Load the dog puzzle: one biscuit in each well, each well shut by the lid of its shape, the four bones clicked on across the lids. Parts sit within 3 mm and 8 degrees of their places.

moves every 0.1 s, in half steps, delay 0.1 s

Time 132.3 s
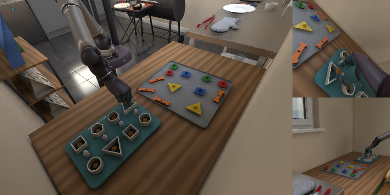C546 R469622364501600500584500446009t515530624i516563626m506544563r490542556l478542551e408529446

hold
hold
R499510502
R499520502
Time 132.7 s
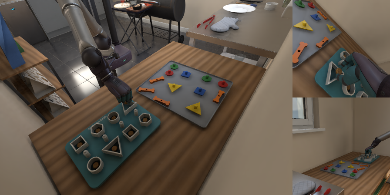C546 R469623364500600500584500446009t515530624i516563626m506544563r490542556l478542551e408529446

R499522502
R499516502
hold
hold
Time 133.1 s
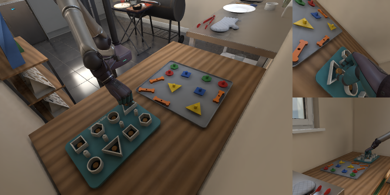C546 R469626364500600500584500446009t515530624i516563626m506544563r490542556l478542551e408530444

hold
Rt501509498i501491498
Rt500503499i500497499
Rt500499500i500501500
Rt500497500i500503500
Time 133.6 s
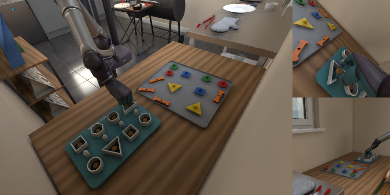C546 R469627364500600500584500446010t515529624i515563626m506544563r490542556l478542551e408530444

Rt500495500i500505500
Rt500493500i500507499m500501504r500500503l500498504
Rt500496500i500505499m500499504r500499503l500499503
Rt500499500i500502500m500500506r500498507l501498506
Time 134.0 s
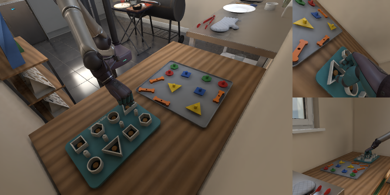C546 R469627364500600500584500446019t515524624i515569625m506545565r490542557l478541552e408530444

Rm500500506r500500504
Rm500500506r500499503l500500503
R500496503m500499504r500500502l500500502
Rm500499503r500500502
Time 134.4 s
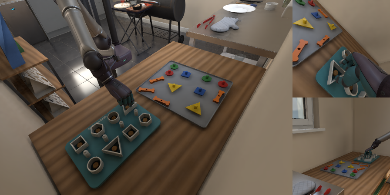C546 R469626364500600500584500446019t515524624i515570626m507544572r490541562l478540557e408530444

Rr500500502l501499502
Rr500500502l501500501
Rl501500501
hold
R500496500t500496500i500504500r500499501
R500478500
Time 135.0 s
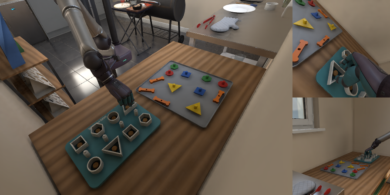C546 R469626365500600500584500446018t515524624i515570626m507543574r490541565l479539559e408530444

R502458504t500496500
R509444509
R516442512
R529452518
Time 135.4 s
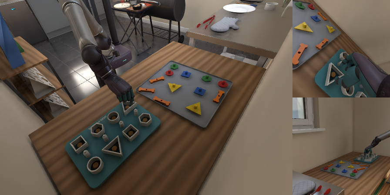C546 R470619365500600500584500446024t515520624i515574626m507543574r490540566l479539559e409528447

R538464522
R545478527
R545488527
R529496521
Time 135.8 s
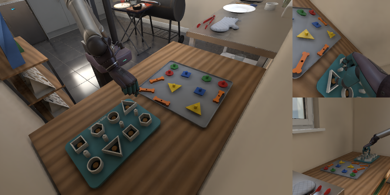C546 R477613369500600500584500446024t515519624i515574626m507543574r490540566l479539559e413526451

R514498512
hold
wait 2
Rt500499500i500502500m500500501
Rt500492501i501509501m499501511
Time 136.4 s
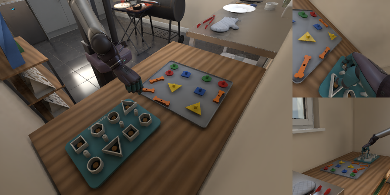C546 R480613371500600500584500446024t515519624i515574626m507543574r490540566l479539559e414525452

Rt500481501i504520501m498514534
Rt500474500i506523500m499537547
Rt500476498i506519498m501558538
Ri505513497m502545518
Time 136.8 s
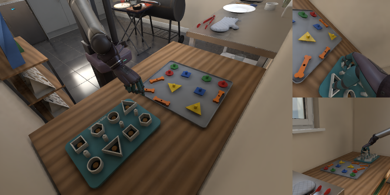C546 R480613371500600500584500446057t515502626i519593627m505555608r490540566l479539559e414525452

Ri503506498m501527502
Rm500512499
hold
hold
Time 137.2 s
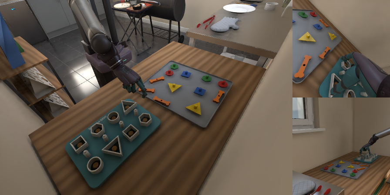C546 R480613371500600500584500446096t515488623i523603625m506604625r490540566l479539559e414525452

R513500509500502500500t500514501i500492500m500488500
R527500517500504500500t500516501i500489500
R545502527500504500500t500514501m500488500
R553502533500506500500t500512500i500490499m500488500
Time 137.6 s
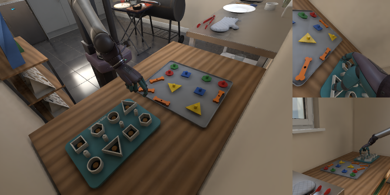C546 R482613372500600500584500445082t515499624i523595626m506597625r490540566l479539559e415525453

R562502537500506500500t500513500i500488500m500488500
R567502540t500513500i500488500m500488500
R570502543500504500500t500511500i500488500m500488500
R570502543500506500500t500509500i500488500m500488500
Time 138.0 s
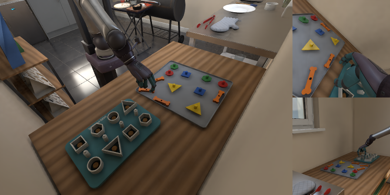C546 R494614379500600500582500442050t515516625i523580625m506581625r490540566l479539559e421524455

R570502543500506500500t500509500i500488500m500488500
R570502543498506499500t500500499i500499500m500499500
R569504541t501505499i500497499m500497499r500501499l500500499
R569504541498504499500t500499500i500499500m500499500r500501500l500500501
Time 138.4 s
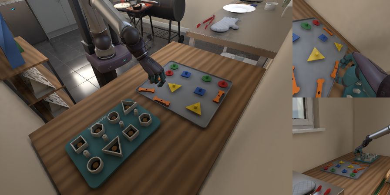C546 R507615387500600500580500439033t515523624i523570625m506571625r490540566l479539559e428523457

R569506541500506500500t500505500i500495500m500496500r500500499l500500499
R569508541500506500500t500508498i500495499m500495499r500500497l500500498
R570512540500506500500t500501500i501500500m500499500r500500501l501500500
R565516539t500504500i500499500m500498500r500500501l501500500
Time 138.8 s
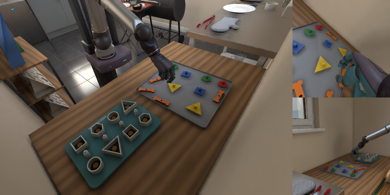C546 R520616394500600500578500437022t515529623i523565625m506567625r490540564l479539558e435524459

R555528534500504500500t500498501i500501501m500501501l500500502
R542536527500506500500t500504500i499498500m500498500r500500499l500500499
R529540518t500498500i500501500m500501500r500500501l500500501
R519534511498506499500
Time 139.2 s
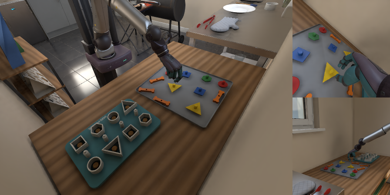C546 R530622400499600500576501434021t515530624i523566625m506566625r490540565l479539559e444525460

R508528506m500501500r500500501l500500501
R502520504500504497500
R497512500500504500500
R496508499
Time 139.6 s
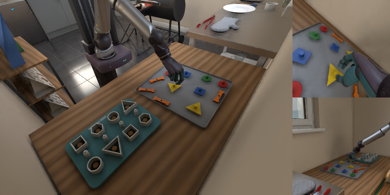C546 R532627401500600500574500433025t515527624i524567625m506567625r490540566l479539560e449527461

hold
hold
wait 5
R496498499
hold
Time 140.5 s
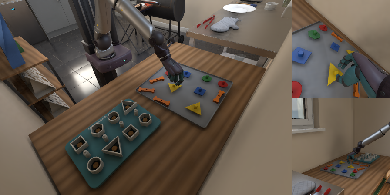C546 R532627401500600500573500432025t515527624i524567625m506567625r490540566l479539560e450527461

hold
hold
R499514502
R499528502
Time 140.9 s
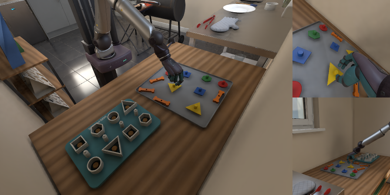C546 R531627400500600500573500432025t515527624i524567625m506567625r490540566l479539560e449527461

R499534502
R498528499
hold
R497506500
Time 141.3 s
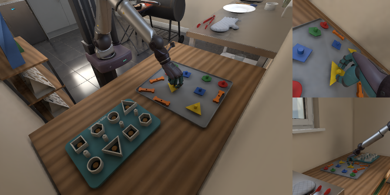C546 R531633401500600500573500432025t515527624i524567625m506567625r490540566l479539560e452529460

hold
hold
Rt500503500i500496500m500496500
hold
Rt500503500i500496500m500496500
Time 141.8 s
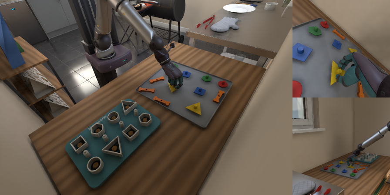C546 R531633401500600500573500432022t515528624i524565625m506565625r490540566l479539560e452529460

Rt500503500i500496500m500495500
Ri500496500
Rt500503500i500496500m500495500
Ri500495500m500495500
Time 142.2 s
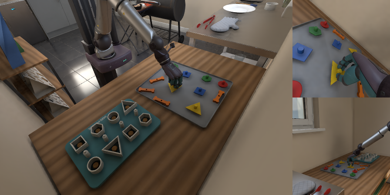C546 R531633401500600500573500432014t515531624i524560625m506560625r490540566l479539560e452529460

Rt500503500i500495500m500495500
Rt500498500i499500500m500495500
Rt500502499i499499499m500499499
Rt501508498i499497499m500499498r500500498l500500498
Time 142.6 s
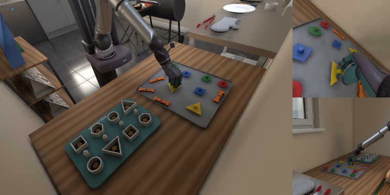C546 R531633401500600500573500432011t515531624i524558626m506555626r490540566l479539560e452529460

Rt501512497i500495498m500498498r500500497l501500497
R497488500t500508498i500496499m500498499r500500497
R496468499m500497499r500500497l501501497
R486440492501498498500i499495499r500500497
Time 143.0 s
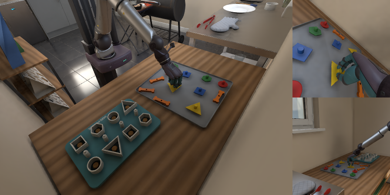C546 R531633401500600500573500432009t515533624i524558625m506556625r490540563l479539557e452529460

R468418482t501507498r500500497l500500498
R444412468501498498500r500500497l500500498
R421424456500496500500i499495498l500500498
R402444448500494500500r500501497l500501498
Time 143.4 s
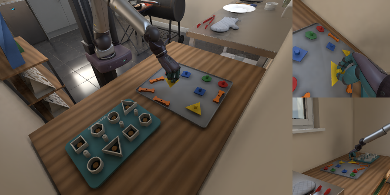C546 R525619397500600500574500433008t515533624i524557626m506556625r490540560l479540554e443525461

R391464443500494500500t502508498m500496498l500501498
R386480439500494500500l500501498
R386490436i498495498r500501498
R386498436501496498500i498494498l500501499
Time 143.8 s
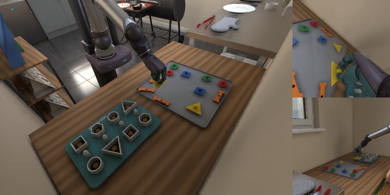C546 R506613386500600500576500435008t515533624i524557625m506556625r490541557l478541552e431523460

R386500436501494498500t502509498r499501499
R385500438500494500500
R385498438500494500500r499502499
R392502441500494500500
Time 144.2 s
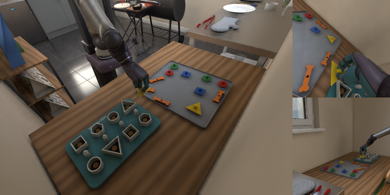C546 R486613374500600500578500438008t516533624i524558625m506556625r490542556l478542551e421523457

R405510447t501510497
R429518462500496500500
R456524479500496500500
R481524492
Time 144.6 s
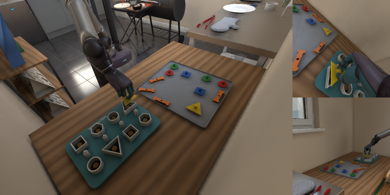C546 R470615365500600500580500440008t516534624i524558626m506555624r489543556l478542551e413526452

R494522498
R497514500
R498510503
hold
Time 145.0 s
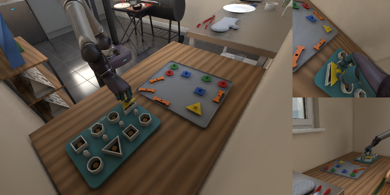C546 R469619364500600500581500441008t516534624i524558626m506555624r489543556l478542551e411527449

R499502502i499493497m500498499
hold
hold
R500500500500502500500
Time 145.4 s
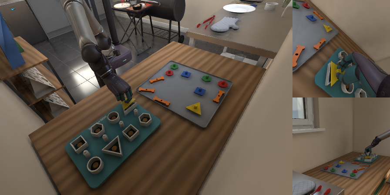C546 R469620364500600500581500441008t516534624i524558625m506555624r489543556l478542551e411527449

R500506500500506500500
R500510500500510500500
R502512501500512500500
R502510501500510500500
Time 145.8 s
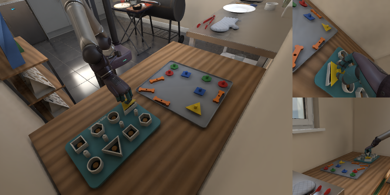C546 R469621364500600501578500437008t516534624i524558625m506555624r489543556l478542551e412527449

R500510500
R499512502
R499512502
R500512503
